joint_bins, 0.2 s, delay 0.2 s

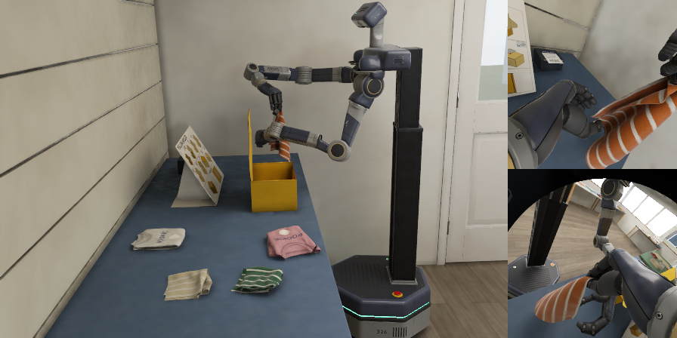R joints 12 90 -78 40 129 -115 -96, 491 -61 318, -21 7 -97, -73 65 21, 0, tips 14 43 125, 21 53 126, 3 49 126, -13 47 121, -27 49 110. L joints 22 30 -39 77 74 -57 11, 541 -30 175, -23 -85 -47, -96 27 0, 34, tips 15 -22 124, 21 -71 125, 4 -71 125, -12 -72 121, -28 -74 110. Torso joints 637. Base. Camera 270 2323 728, 14 -95 -29, -99 -13 -4

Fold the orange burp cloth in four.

128 128 128 128 128 128 128 0 128 128 128 128 128 128 128 128 128 128 128 128 128 128 128 127 127 128 128 127 130 128 85 128 131 128 128 125 128 128 128 128 128 128 128 128 128 128 128 128 128 128
